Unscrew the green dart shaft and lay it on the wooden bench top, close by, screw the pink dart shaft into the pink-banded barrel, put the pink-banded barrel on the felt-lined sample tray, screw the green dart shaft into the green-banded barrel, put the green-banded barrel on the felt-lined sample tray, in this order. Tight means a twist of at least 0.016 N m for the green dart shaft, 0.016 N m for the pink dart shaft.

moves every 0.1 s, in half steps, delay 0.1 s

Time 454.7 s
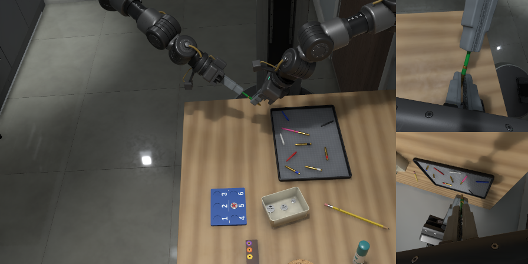C549 R508742495576557470499548588004e413684560 L517750492447582521537500593006e612678497

R500500500567550473500e500504500
R500500500584562467500 Le500494497
R500498500587564467500
R500498500587566467500
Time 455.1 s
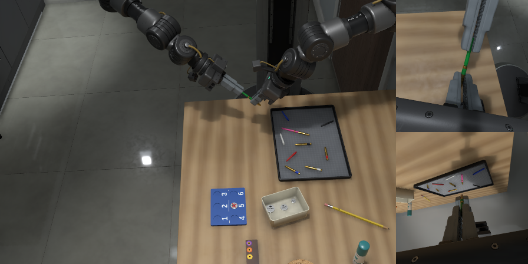C549 R508742495576557470537499593004e413686560 L517750492447582521537500593006e612678497

R501500501584566467500
R500500500586566466500
R500500500586564466500
R500500500588566465500
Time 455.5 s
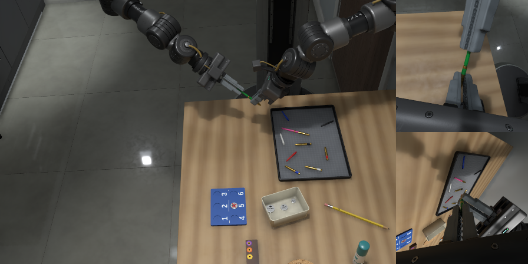C549 R508742495576557469564439546004e413690561 L517750492447582521537500593006e612678497

R500500500588566465500
R500500500586564466500e500512503
R500500500587566467500
R500500500587566467500
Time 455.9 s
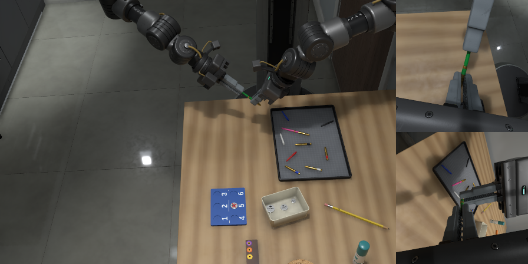C549 R508742495576557470549418469004e413693562 L517750492447582521537500593006e612678497

R500500500587566467500
R500500500587566464500
R500500500586566466500
R500500500586564466500e501510501
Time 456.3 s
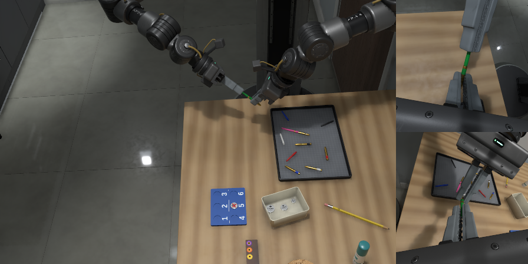C549 R508742495576557469501452412004e413697563 L517750492447582521538500593006e612678497

R500498500587564467500
R500498500587564467500
R500500500587566464500
R500500500587566464500
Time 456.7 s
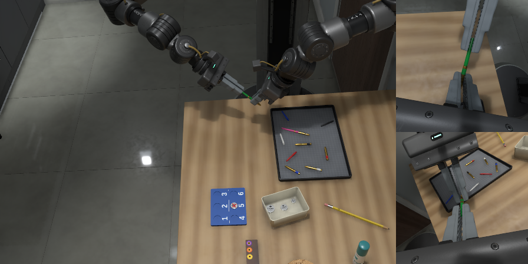C549 R508742495576558470453516413004e414700563 L517750492447582521538500593006e612678497

R500500500587566467500
R500500500587564467500e503510500
R500500500586564466500
R500500500586564466500
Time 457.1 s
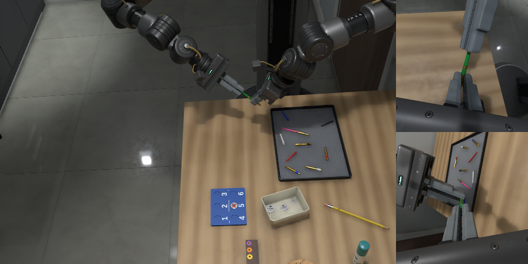C549 R508742495576558470435571471004e415703563 L517750492447582521538500593006e612678497

R500500500580562469510
R500500500550540479509
hold
hold
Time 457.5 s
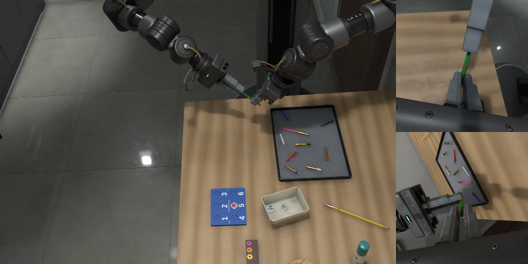C549 R508743495576557469450582529014e416707564 L517750492447582521538500593006e612678497

R501498501
hold
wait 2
R500500500466474515500
R500500500430446530500e496480496
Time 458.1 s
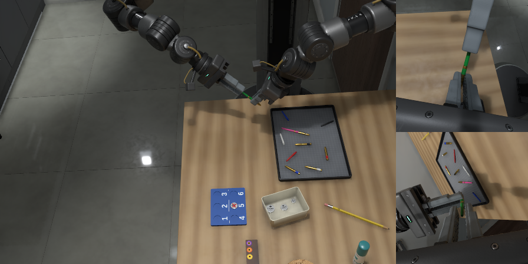C549 R508742495576557469449582526013e415707564 L517750492447582521538500593006e612678497

R500500500414436534500
R500500500413434533500
R500500500412434535500
R500500500412434535500e494480500
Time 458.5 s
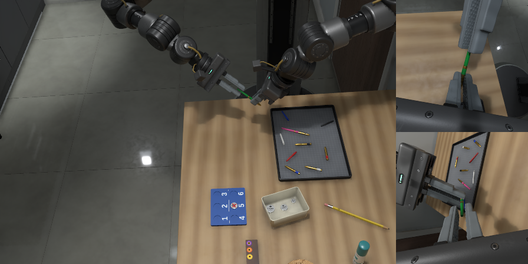C549 R508742495576557470436559451013e415704563 L517750492447582521538500593006e612678497

R501500501414436534500
R500498500413434536500
R500500500413434536500
R499498499412434535500
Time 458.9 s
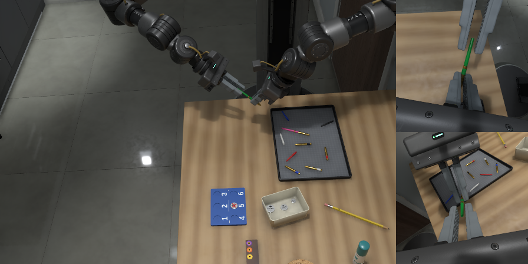C549 R508742495576558470464498407013e414700563 L517750492447582521538500593006e612678497

R499500501413434533500e496482499
R499500501413436533500
R500500500413436533500
R501498501413434536500
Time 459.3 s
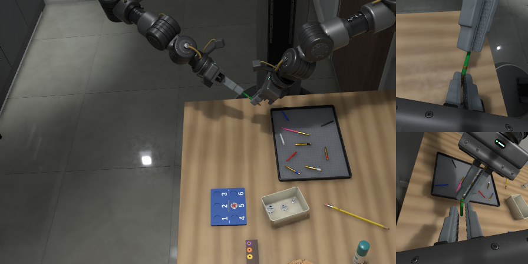C549 R508743495576557469516438424013e413697563 L517750492447582521538500593006e612678497

R501500501414436534500e498478496
R501500499412434535500
R500500500413434533500
R500498500412434535500
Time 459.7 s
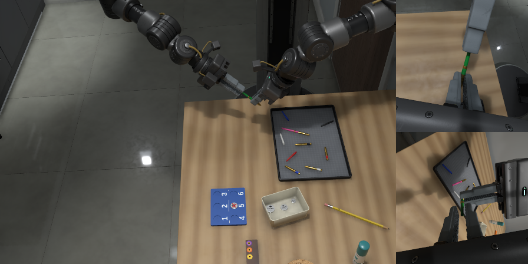C549 R508742495576557470558419491013e413693562 L517750492447582521538500593006e612678497

R500500500412436535500
R501500501412434535500
R501500501414434534500e500480497
R500500500414436534500
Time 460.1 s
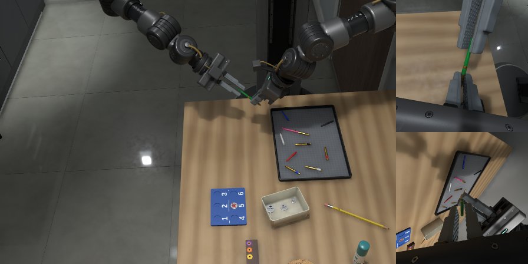C549 R508742495576557469561454565013e413690561 L517750492447582521538500593006e612678497

R500498500413436533500
R500500503414434534500
R500498500413434536500e503478494
R500500500419440533500
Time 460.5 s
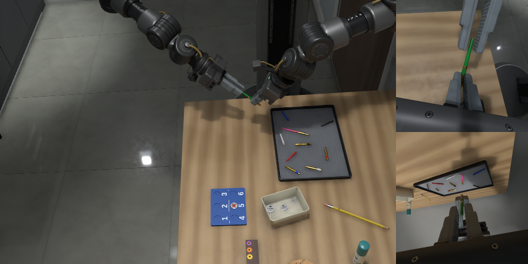C549 R508742495576557470524518595013e413687561 L517750492447582521538500593006e612678497

R500500500448460520500
hold
R500500500497498500500
R500500500500500500487
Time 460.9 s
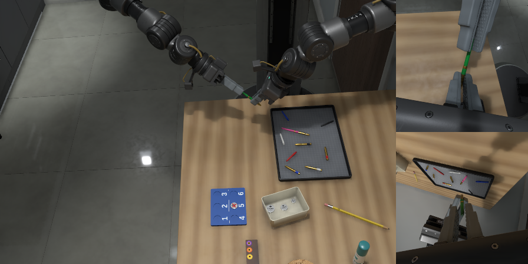C549 R508742495576557470498548587013e413684560 L517750492447582521538500593006e612678497

hold
hold
hold
R500500500506506497500
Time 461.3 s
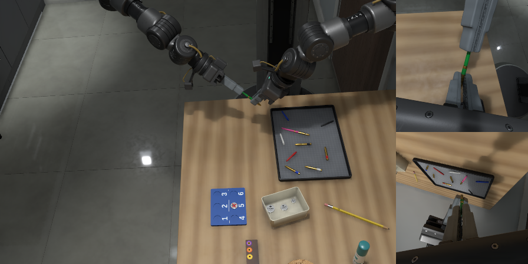C549 R508742495576557470498548587004e413684560 L517750492447582521538500593006e612678497

R500500500535528486500
R500500500567550473500
R500500500584562467500e500510500
R500500500587566467500
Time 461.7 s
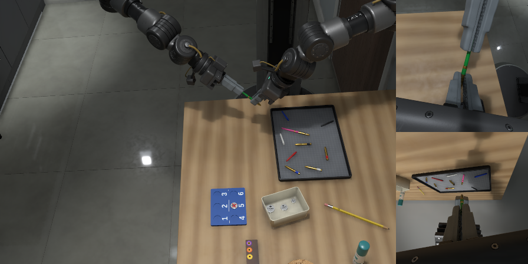C549 R508742495576557470526516595004e413686561 L517750492447582521537500593006e612678497

R501498501587566467500
R500498500586566466500
R500500500586564466500
R500500500588566465500
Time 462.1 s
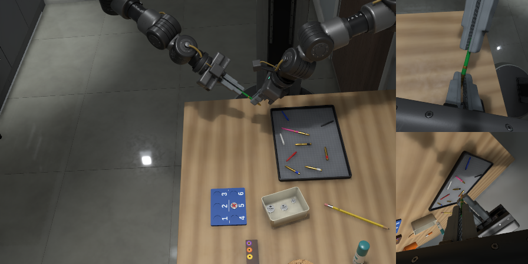C549 R508742495576557469562452562004e413689561 L517750492447582521538500593006e612678497

R500500500587564467500
R503500500586566466500e501512501
R500500500586566466500
R500500500587566467500
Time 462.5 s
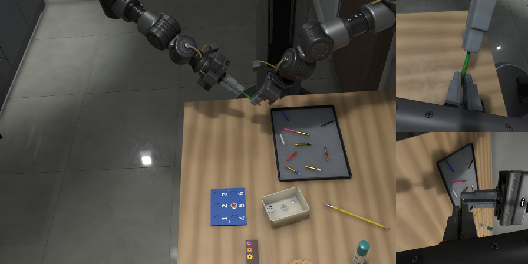C549 R508742495576557469557418488004e413693562 L517750492447582521538500593006e612678497

R500500500588564465500
R500500500586564466500
R500500500586564466500
R500500500588566465500e501510501
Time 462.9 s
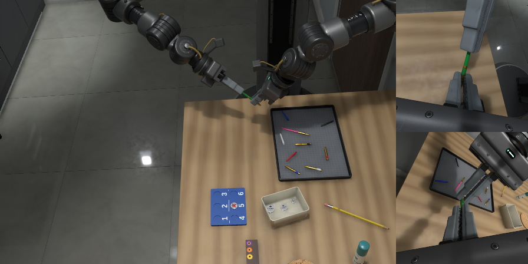C549 R508742495576557470515439422004e413696562 L517750492447582521538500593006e612678497

R500500500587566467500
R500500500587566467500
R500500500588566465500
R500500500586564466500
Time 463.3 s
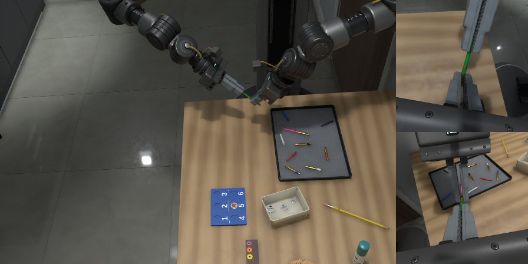C549 R508742495576557469463500407004e414699563 L517750492447582521538500593006e612678497

R500500500586564466500
R500500500587564467500e503508500
R500500500588566465500
R500500500586566466500
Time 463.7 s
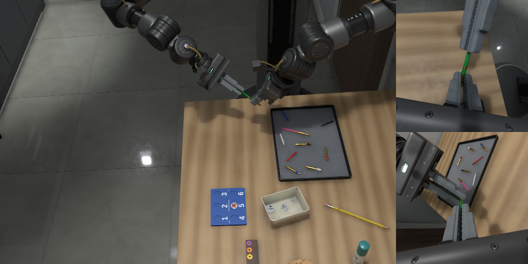C549 R508742495576558470436560453004e415703563 L517750492447582521537500593006e612678497

R501500501586566466500
R500500500580560469510
R500500500552538480509
hold
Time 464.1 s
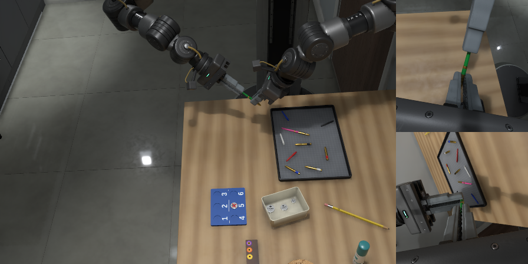C549 R508743495576557469448582525004e416706564 L517750492447582521538500593006e612678497

hold
R501498501499500499500
hold
R500500500500500500500
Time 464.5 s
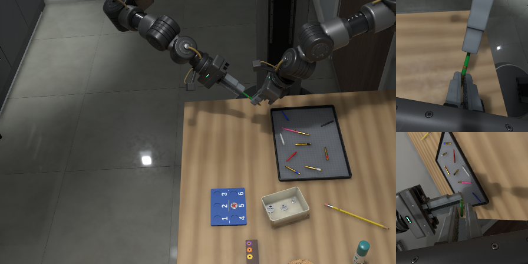C549 R508743495576557469450582529013e416707564 L517750492447582521538500593006e612678497

hold
hold
R501498501465474514500
R501498501428446528500e494480497
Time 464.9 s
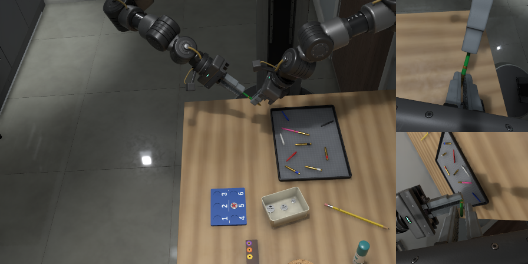C549 R508743495576557469449582527013e416707564 L517750492447582521538500593006e612678497

R500498500412434535500
R500500500414436534500
R500500500414436534500
R500500500412434535500
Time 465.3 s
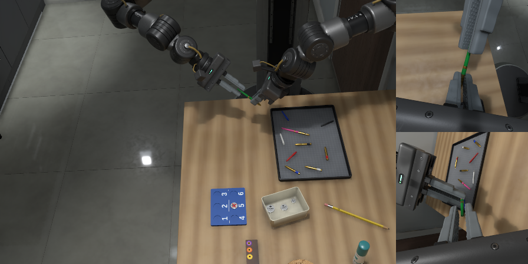C549 R509742495576557469436559451013e415704563 L517750492447582521538500593006e612678497

R500500500414434534500e496482499
R500500500412434535500
R500500500412434535500
R500500500414436534500e496480499
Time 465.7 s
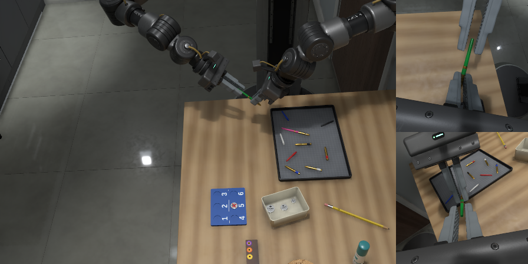C549 R509743495576557470464498407013e414700563 L517750492447582521538500593006e612678497

R500498500414436534500
R500500500414436534500
R499500501413436533500
R500500500412434535500
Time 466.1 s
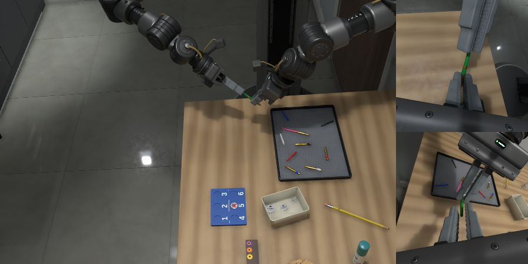C549 R508743495576557470516438423013e414697562 L517750492447582521538500593006e612678497

R500500500413434536500e498478496
R501500501414434534500
R500498500414436534500
R500500500413434533500
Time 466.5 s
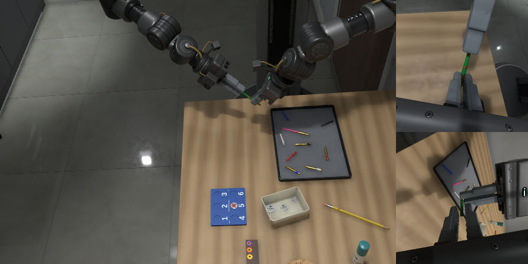C549 R508743495576558470558419490013e413693562 L517750492447582521538500593006e612678497

R500500500412434535500
R500500500413436533500e499482499
R501500501413436533500
R501498501412434535500
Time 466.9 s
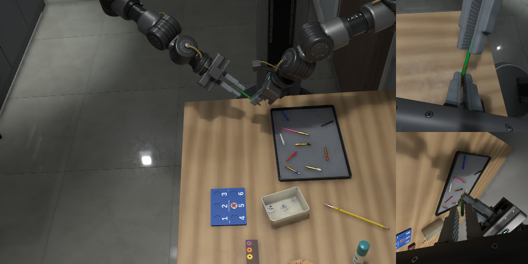C549 R508743495576557469561453564013e413690561 L517750492447582521538500593006e612678497

R501500501414434534500
R500498500413434536500
R500500500414434534500e501478496
R500500500420440531500
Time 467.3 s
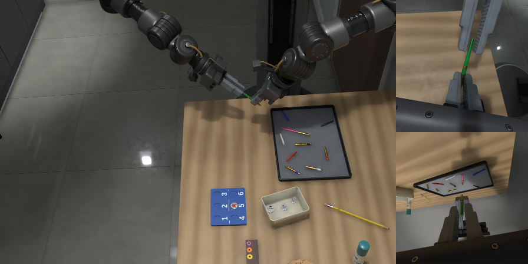C549 R508742495576558469524519595013e413687560 L517750492447582521538500593006e612678497

R500500500448462520500
hold
hold
R500500500500500500488
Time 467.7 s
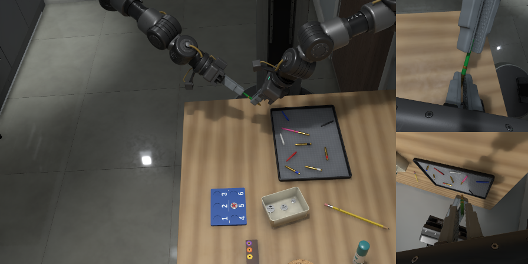C549 R508743495576557469499549587013e413684560 L517750492447582521538500593006e612678497

hold
hold
hold
hold
hold
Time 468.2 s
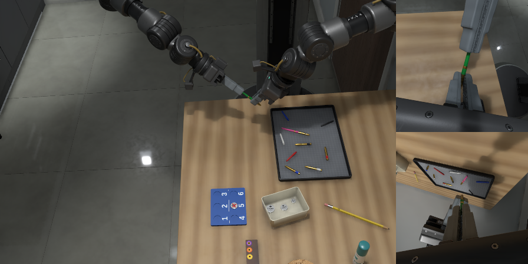C549 R508743495576557469499549587004e413684560 L517750492447582521538500593006e612678497

R500498500506504497500
R500498500535526486500
R500500500567550473500
R500500500584562467500e497512506
R500500500588566465500
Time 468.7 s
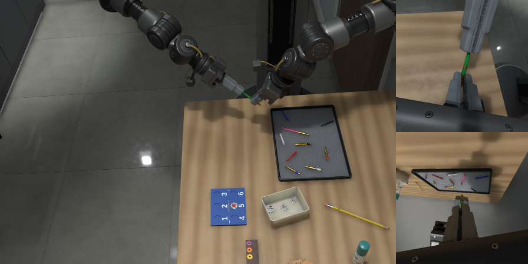C549 R508742495576557470519525595004e413686560 L517750492447582521538500593006e612678497

R500498500587566467500
R500500500586566466500
R500500500586566466500
R500500500586566466500e499514504
